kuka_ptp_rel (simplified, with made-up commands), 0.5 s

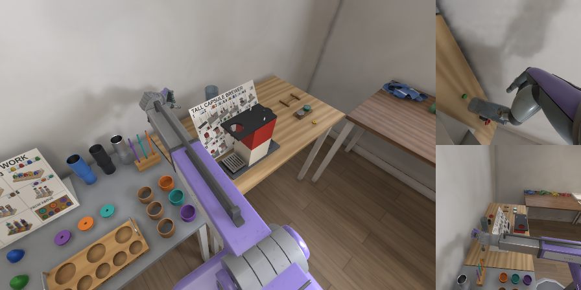R joints 1 87 208 -51 -50 1, 848 -160 239, -1 -77 -64, 100 0 -2, 19, tips 15 21 122, 15 74 123, 6 37 87, -9 31 78, -18 32 70. Torso joints 717. Base. Camera 22 128 894, 55 -36 -75, -55 -84 0

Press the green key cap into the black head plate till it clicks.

PTP_REL {A1 3.87, A2 -8.64, A3 38.9, A4 -12.28, A5 7.20, A6 8.59}
GRIP(19.4)
